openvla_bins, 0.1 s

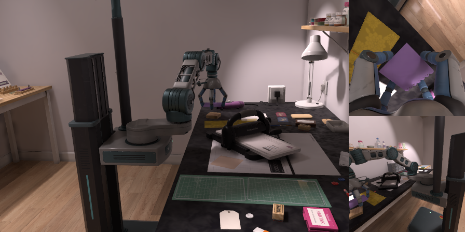R 224 -70 1868, 5 96 27, 21 -28 94, 96, tips 0 -58 158, 58 0 158, 0 57 158, -58 0 158. Base. Camera 534, -5 -96 -27

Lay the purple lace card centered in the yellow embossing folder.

127 129 122 128 109 122 149 128 128 128 128 128 128 128 128 128 128 128 128 128 128 128
